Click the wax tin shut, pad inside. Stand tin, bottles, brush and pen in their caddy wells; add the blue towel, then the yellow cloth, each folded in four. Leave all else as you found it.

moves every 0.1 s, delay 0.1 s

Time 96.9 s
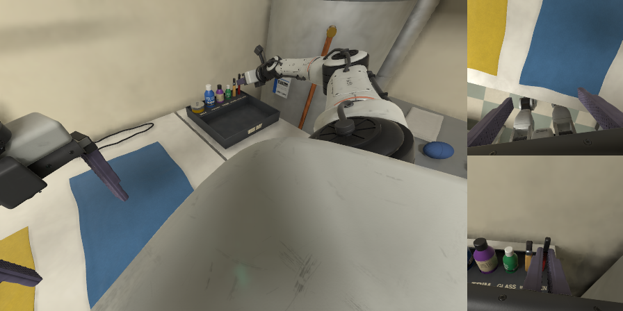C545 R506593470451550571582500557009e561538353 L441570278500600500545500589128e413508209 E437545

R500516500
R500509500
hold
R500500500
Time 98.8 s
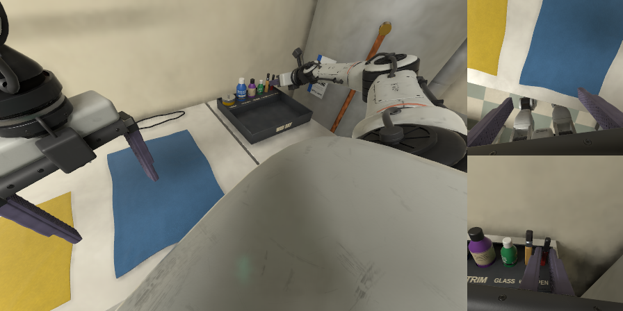C547 R561598463469550581593500536015e586540338 L454569291500600500565500576128e410507230 E451547

E609517
E581512
hold
hold
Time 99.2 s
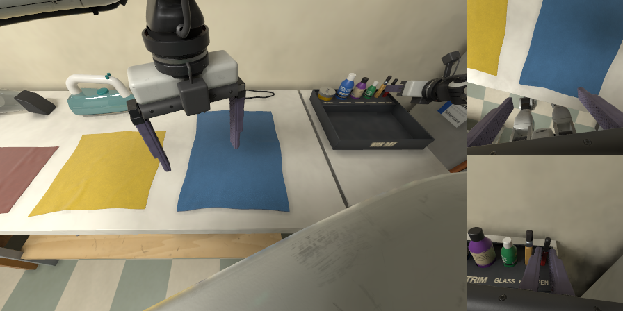C552 R662596409510550586599500488015e626538286 L487568307500600500593500537128e420506273 E479552

hold
hold
hold
hold
hold
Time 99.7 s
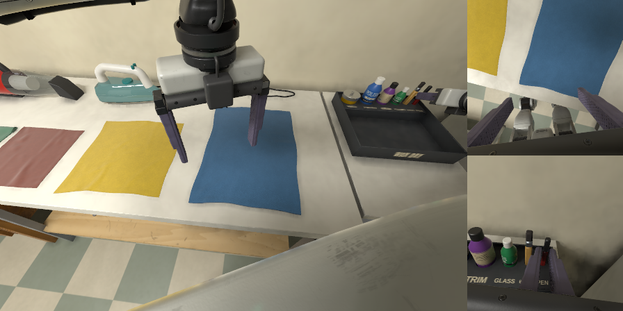C552 R674596397516550585598500481015e630538277 L492568308500600500595500531128e423505278 E483552

R497495489499500500500
R495490480497500501500
R496488482492500502500
R497492490487499503500
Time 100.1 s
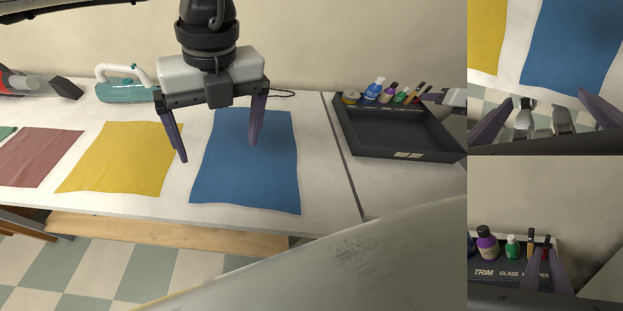C552 R673593392516553583598500482015e632534272 L492568308500600500595500531128e423505279 E483552

R499496493485500503500
R499495493483500503500
R499492491479500504500
R489493489477500504529
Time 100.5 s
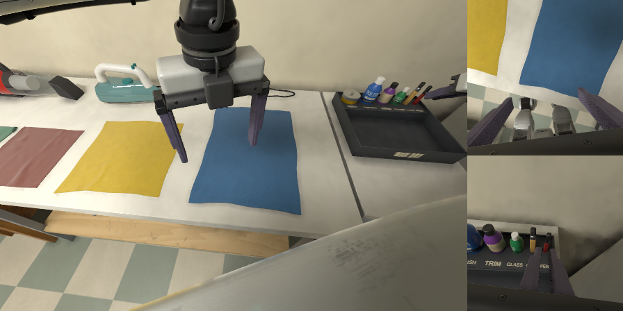C552 R672590388512573568598500482015e631534274 L492568308500600500595500531128e423505278 E483552

R471497491479500504500
R459499496485500502500
R452502500
R448505502498500500500
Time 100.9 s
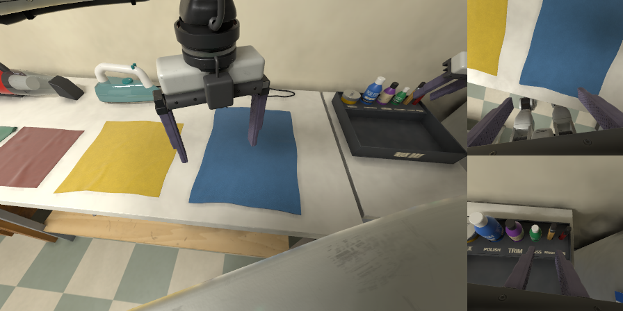C552 R659589385509588546598500482044e626536285 L492568308500600500595500531128e424505278 E483552

R446506502499499501500
R445506503
R446506503499499501500
R446506504
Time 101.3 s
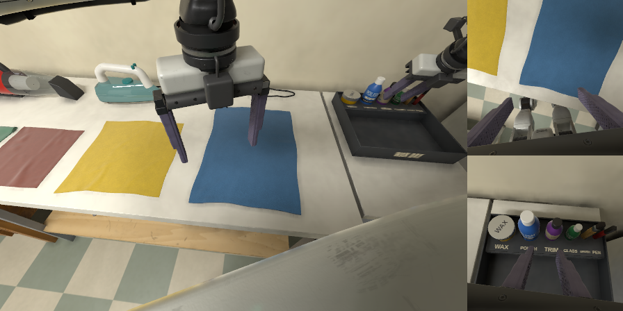C552 R635591386509589545598500482044e628536280 L492568308500600500595500531128e423505278 E483552

R447505504
R447505503499499501500
R447505503
R447505504499499500500
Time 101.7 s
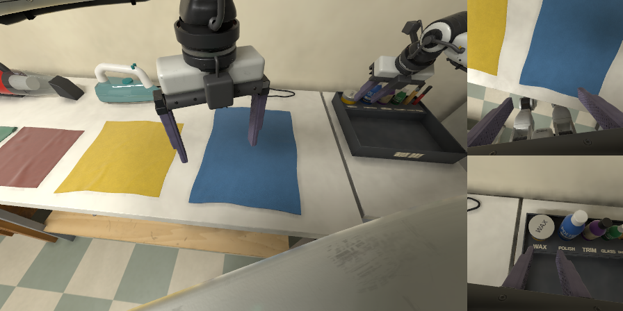C552 R612593388508589544599500483044e626538284 L492568308500600500595500531128e423505278 E483552

R447505504
R447505503e485506520 L503506500501502500460
R447505503e483505521 L508516501502506500460
R447505503499499501500e480505523 L513528502503511500460
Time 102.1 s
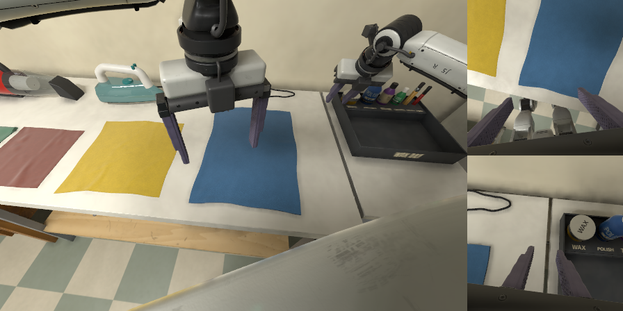C552 R588596389508589544599500483044e620541293 L493570308500600501596500528128e424506279 E483552

R447506503 L518538503504515500460
R448506504 L521543504505517500460
R448505504500499500500 L522545503506517500460
R448505503499499500500 L520545503506516500479
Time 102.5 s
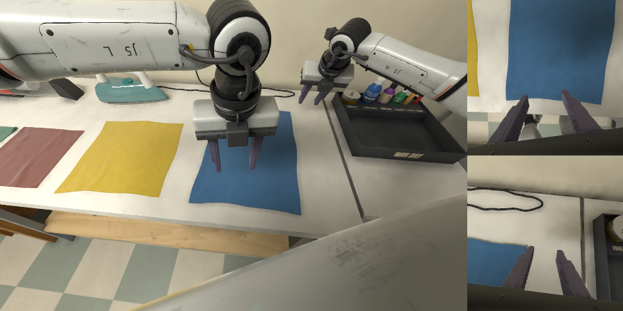C552 R564598390507590543599500484044e610544303 L502587309500600507600499505055e429513282 E483552

R447505503 L517545503505514500500
R447505503 L512541502504510500500
R447505503500499500500 L506532501502505500500
R448505503 L502519500
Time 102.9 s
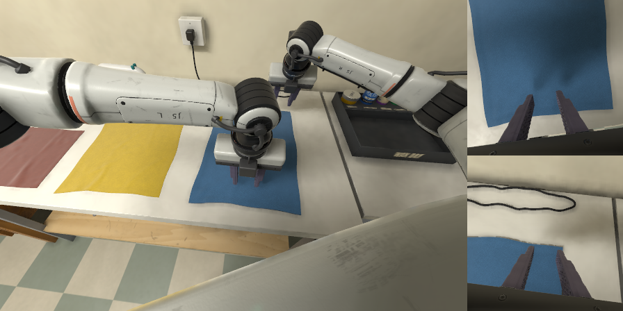C552 R541600392507590542599500485044e595547313 L508606310501599513599500487044e435523285 E483552

R449507503500499501500 L500508500
R459513503
R477519502
R491517500500500500500
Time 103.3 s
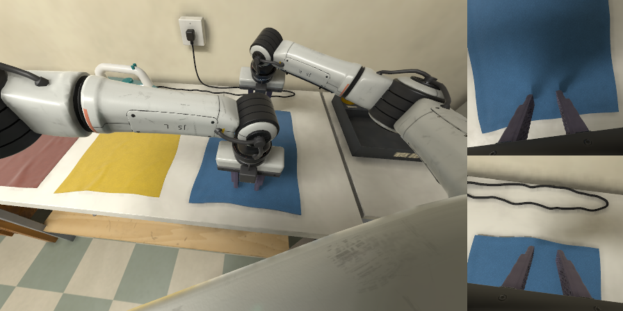C552 R521605393506591542599500486044e578549319 L508610310502599513599500486044e436526286 E483552

R498509499
hold
hold
hold
R497506501500499500500 L500506500
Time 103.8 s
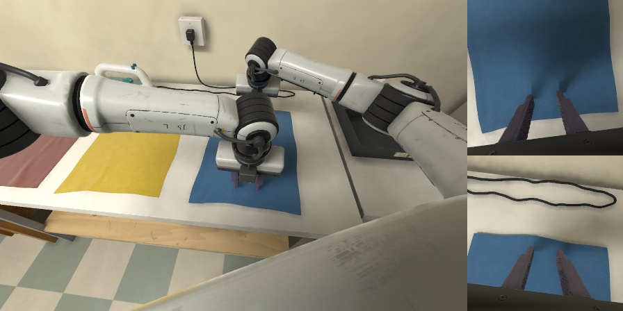C552 R520608393506591542599500486044e576551319 L508609310502599514599500487044e436526286 E483552

R495512502 L499512500500499500500
R497513501500499500500 L499513499
R499509500 L500509499
R500504500 L501504500
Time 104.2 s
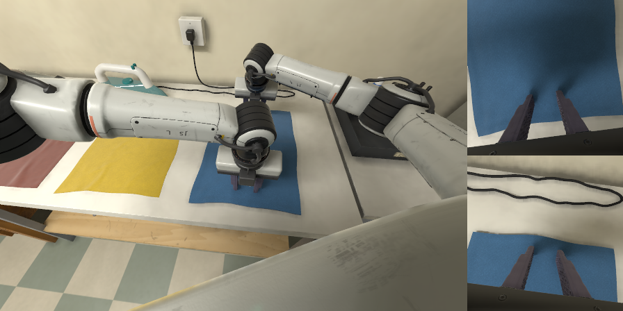C552 R519612393506591542599500487044e575553319 L508613310502599513599500487044e436528286 E483552

R500502500500500500490 L500502500500500500490
R500502500500500500490 L500503500500500500490
R500503500500500500490 L500503500500500500490
R500503500500500500490
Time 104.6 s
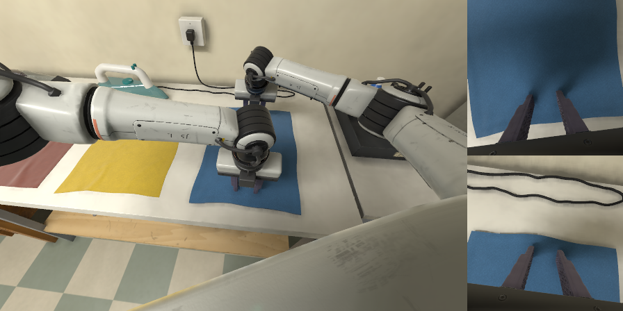C552 R519613393505591542599500487040e575553319 L508614310502599514599500487044e436528286 E483552

R500502500499500500490
R501503500499500500490 L500503500500500500490
R501503500500500500490 L500503500500500500490
R501502500500500500490 L500503500500500500490
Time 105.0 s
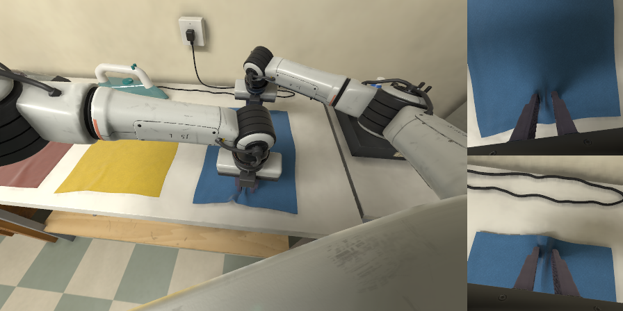C552 R519613393505591542599500488024e574553319 L508614310502599514599500487025e436528286 E483552

R501502500500500500492 L499503500500500500490
R500502500499500500493 L499503500500500500492
L499503500500500500493
L500503500499500500495
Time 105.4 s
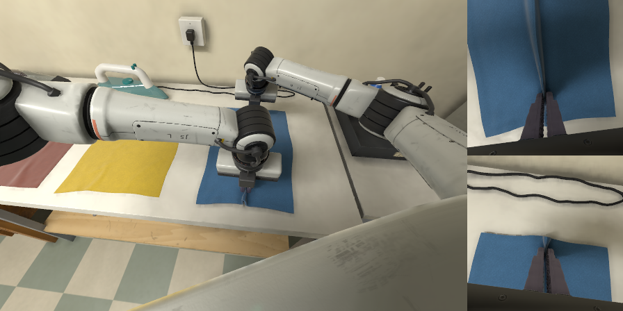C552 R519613393505591542599501488006e575553319 L508614310502599514599500488006e436528286 E483552

hold
L500503500500500500500
R501501500 L500501500
R503490499 L501491499
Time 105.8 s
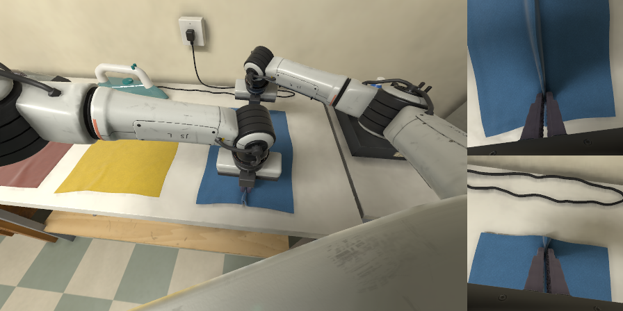C552 R519613393505591542599500488006e575553319 L508614310502599514599500488004e436528286 E483552

R505478498 L504478498
R506466497 L507466497
R508460495 L509461496
R511459495 L511460496
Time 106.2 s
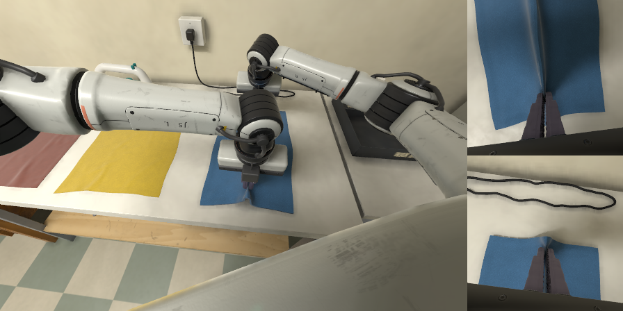C552 R521605392505591542599500488006e577550319 L510605309502599514599500488004e436524285 E483552

R515461494 L515461494
R519463492 L519463492
R521466490 L521466491
R519472491 L519472492
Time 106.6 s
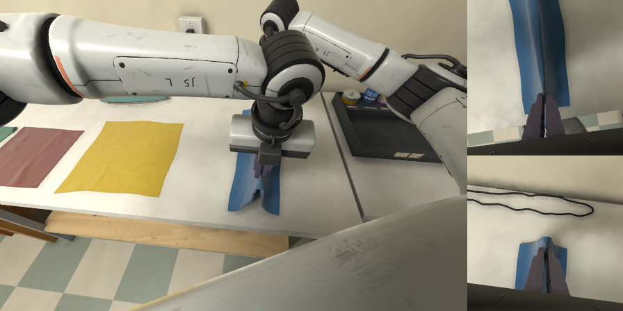C552 R527587389505591542599501488006e583543318 L516588307502599514599500488004e441515284 E483552

R515479494 L515480493
R509490497 L508490496
L503497499
R500500500
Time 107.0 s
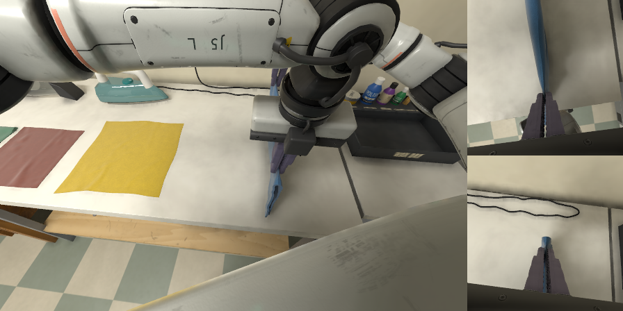C552 R533578386505591542599501488006e589539317 L523579304502599514599500488004e447511283 E483552

hold
hold
hold
R489508502 L489508502
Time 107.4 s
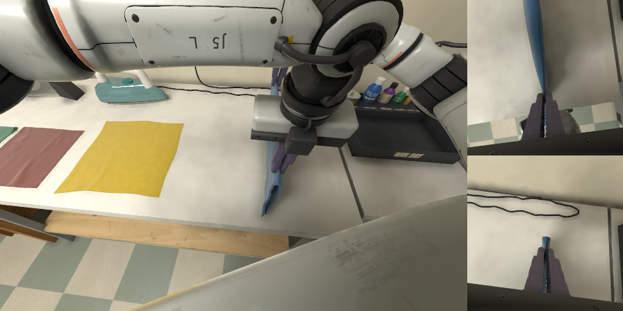C552 R534578386505591542599500488006e589539317 L523579304502599514599500488004e448511283 E483552

R478517503 L478517503e480505502
R470524504 L470523504e471506501
R467527504 L467527505
R467528504501500500500 L467528504
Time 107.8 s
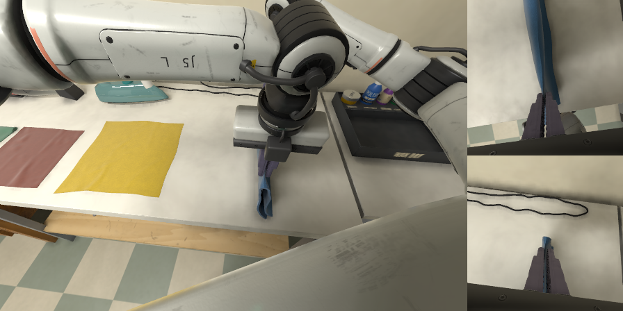C552 R525584387505591541599500488006e582542319 L515585305502599514599500488004e440512283 E483552

R468528504 L468527504
R470528504 L470527504
R471527504 L471528503
R472527503 L472527503
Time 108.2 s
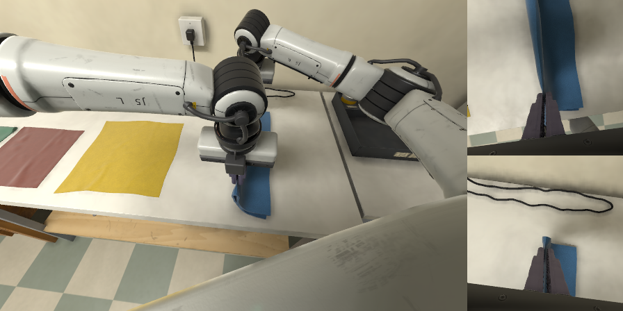C552 R511596389505591542599500487006e570547321 L501597307502599514599500488004e427518283 E483552

R474526503 L473526504
R477523503 L477523503
R481520502 L481519502
R489511501 L489511501
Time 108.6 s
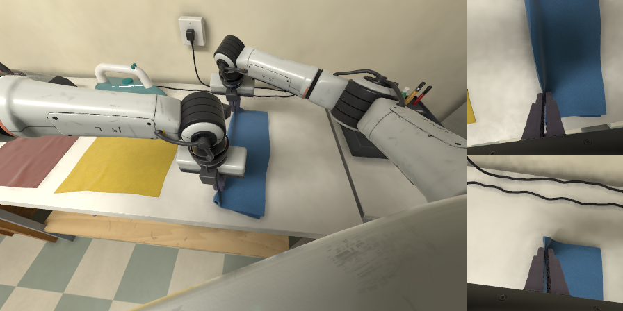C552 R500608391505591542599500487006e559551321 L489609308502599514599500488004e417524281 E483552

hold
L500500500
hold
R500500501500500500524 L500500500500500500526
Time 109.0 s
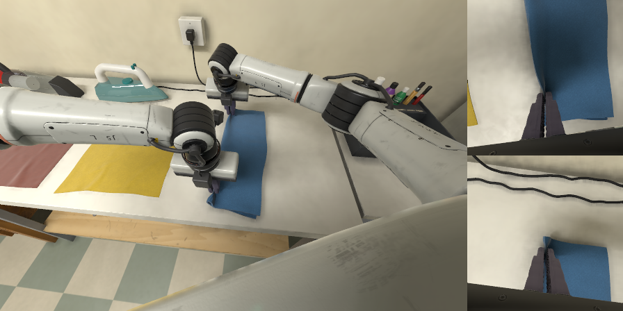C552 R497611391505591542599500488006e556552321 L486612308502599514599500488004e415526280 E483552

R500499501 L500499500
R500498500 L500498500
hold
R500499500
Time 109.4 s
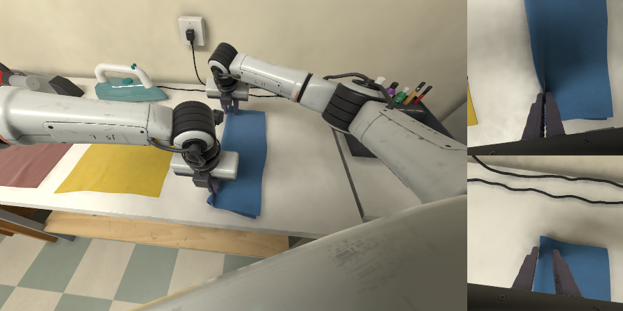C552 R497611391505591542599500488030e556552321 L486611308502599514599500488004e415525280 E483552

hold
R500498500 L500498500
R500488500 L500487500
R500476499500499500520 L497476501500499500516
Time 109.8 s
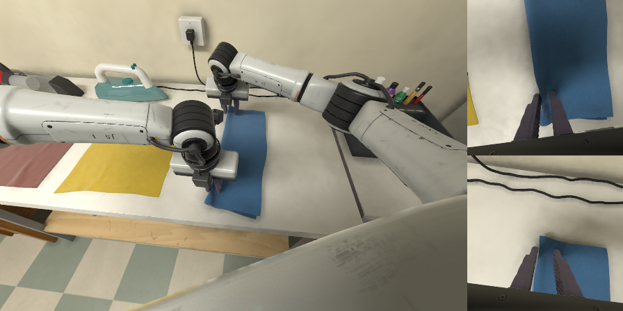C552 R497610391505591542599500488030e556551321 L486611308502599514599500488029e415525280 E483552

R501473492500492500500 L484473507501493501500
R502477484500483500500 L469477512501486502500
R503487479500478500500 L458487516502481502500
R503498477499476500500 L452496519503478502500
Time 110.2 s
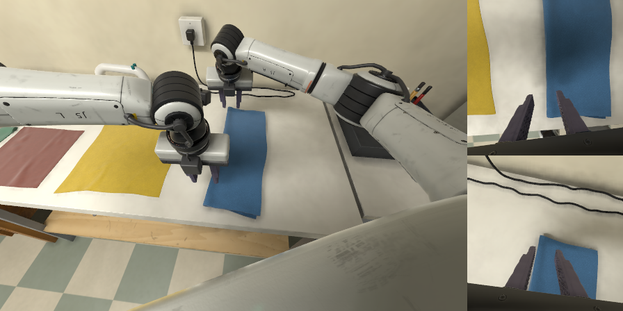C552 R497600387499590543600500501049e562548322 L479600311499599515600501499045e410519277 E483552

R502503476499475499500 L449501519502478502500
R502502475499474500500 L449501519502478502500
R503502474499474500500 L449501519503477503500e484497488
R504502475500474500500 L449500519503477503500e486498489
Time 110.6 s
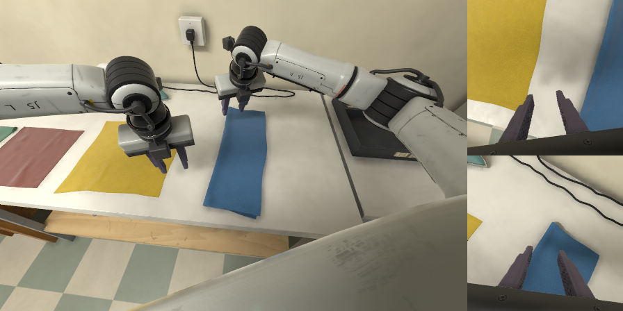C552 R498599377484591539593500538050e577549319 L457600319491598517595503532045e399519271 E483552

R504503474499474500500 L449500519503477503500e487501490
R503502474499475500500 L449502518502477502500e490501492
R503502474499475500500 L450501518502478502500
R504502474499475500500 L450500518503478503500
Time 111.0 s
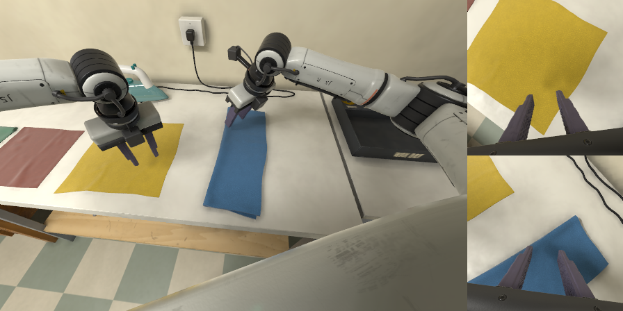C552 R500600365470590530571500571050e588550315 L434600328482597515577504563045e394519266 E483552

R505501474500475500500 L450501518503477503500
R505502473500474500500 L449501518503477503500
R505503473499474500500 L449500518503478503500
R505506475499476500500 L450500518503478503500
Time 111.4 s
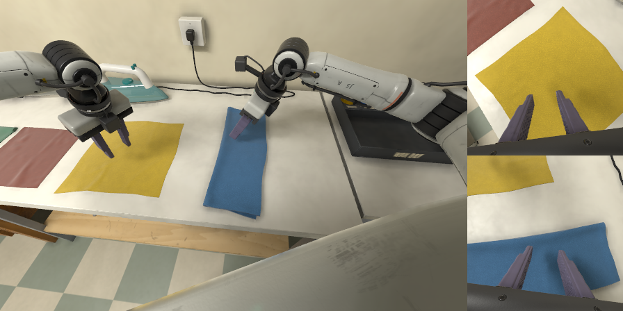C552 R502601353461590517538499593050e596550311 L412601336474596511550504586045e392521265 E483552

R503513483499484500500 L451501517503478502500
R502519491499492500500 L453501517503479502500
R501514497500497500500 L462500514502483503500
L473500510502488502500
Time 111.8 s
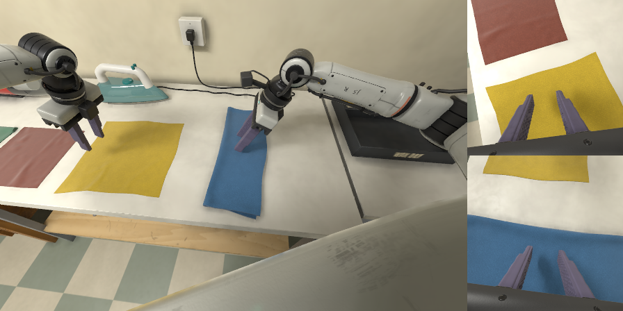C552 R504606346458591505513500599050e599552309 L390601343468595504518501598045e394524268 E483552

L486500505502494501500
L496500502501498501500
hold
hold
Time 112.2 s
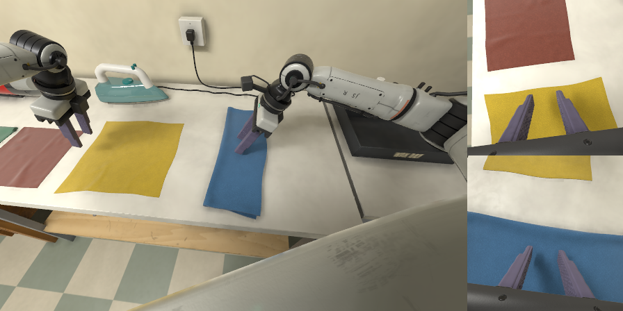C552 R504607345458591505513500599050e600552309 L382601346466594502506500600045e397526270 E483552

R500508500500501500500e500500500
R499515501500502500500e499502500
R500514501500502500500
R500510500
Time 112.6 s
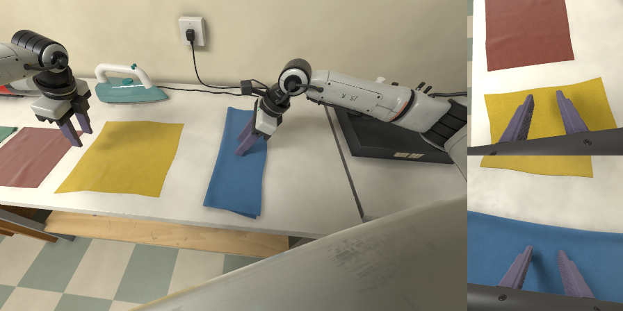C552 R504610346458591506514500599050e599553309 L382601346466594502506500600045e397526270 E483552

R500505500
R500502500500500500490
R500503500500500500490
R500503500500500500490
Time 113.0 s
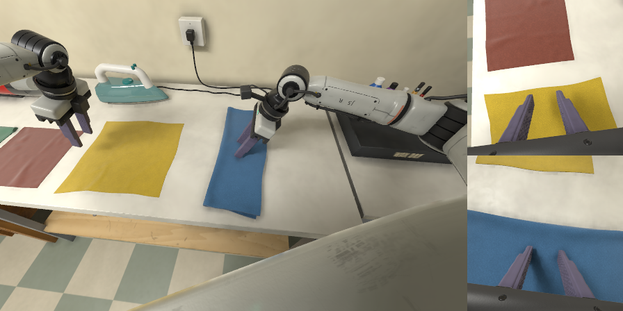C552 R504613346458590507515500599050e599554309 L382601346466594502506500600045e397526270 E483552

hold
R501503499499500499490
R501503499499500499490
R501503500500500500490
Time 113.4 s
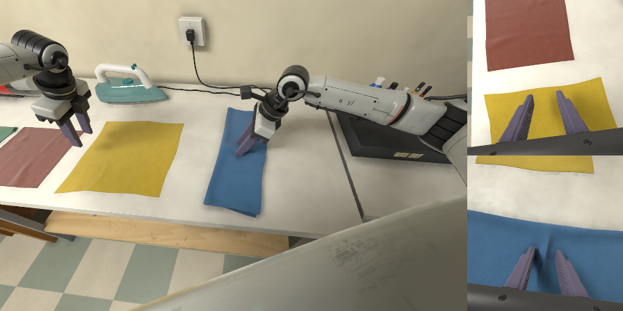C552 R504613346458591506515500599040e599554309 L382601346466594502506500600045e397526270 E483552

hold
R501503499499500500490
R500503499499500499490
R500503499500500499490
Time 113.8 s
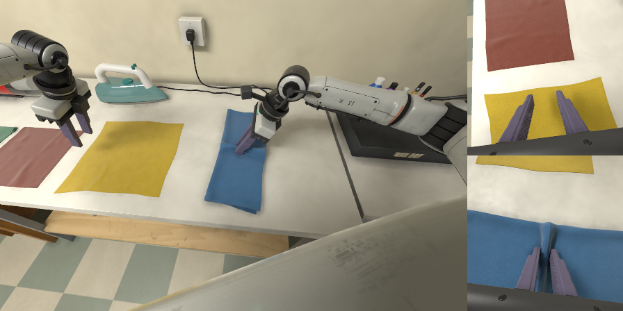C552 R504613346458590506515500599020e600554308 L382601346466594502506500600045e397526270 E483552

R501503500500500499490
R501503500500500500494
R501503500499500500494
R501502499
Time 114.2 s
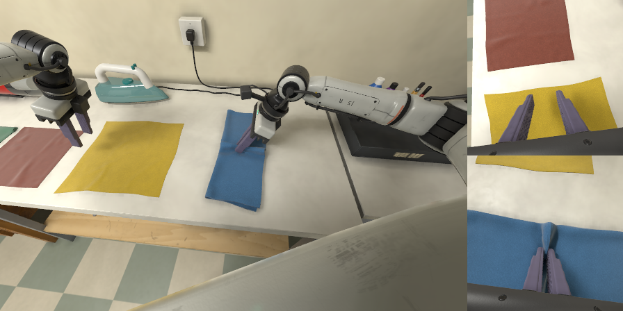C552 R503613346458590507515500599008e599554309 L382601346466594502506500600045e397526271 E483552

R501492499
R501480500
R500467500
R500459500
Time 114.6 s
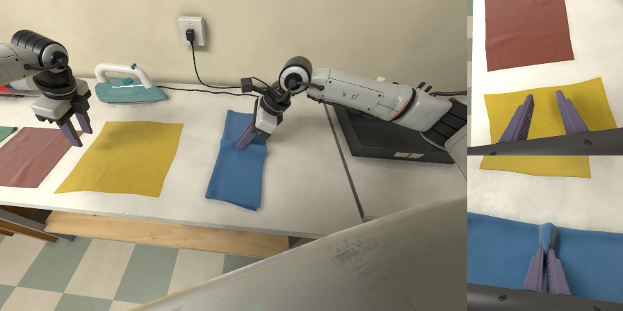C552 R504607346458591506515501599008e599552309 L382601346466594502506500600045e397526270 E483552

R500456500
R499457500
R499456500
R500456500
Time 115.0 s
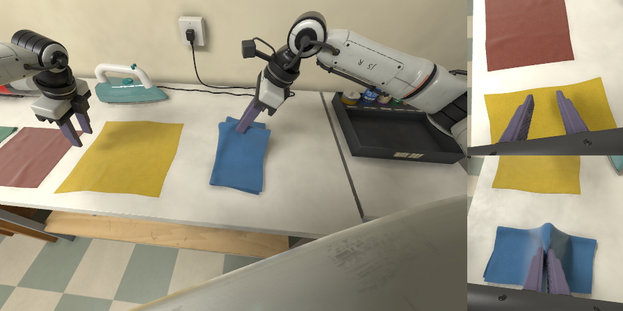C552 R504587346458591506515500599008e599546311 L382601346466594502506500600045e397526270 E483552

R500457500
R500459500
R500466500
R500475500
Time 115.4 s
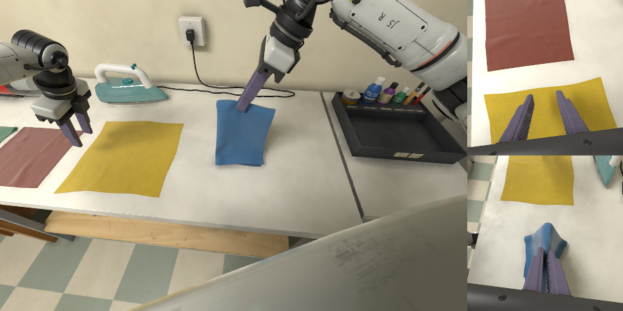C552 R504569346458591506515500599008e596538314 L382601346466594502506500600045e397526270 E483552

R499487500
hold
R500500500
hold
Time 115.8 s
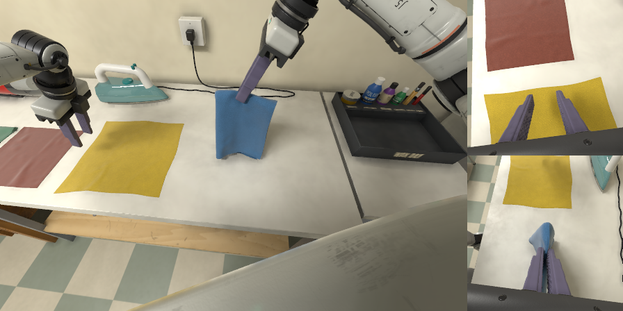C552 R504564346458591506515501599008e594535315 L382601346466594502506500600045e397526270 E483552

hold
hold
R509500503500506500500
R520499507500512500500
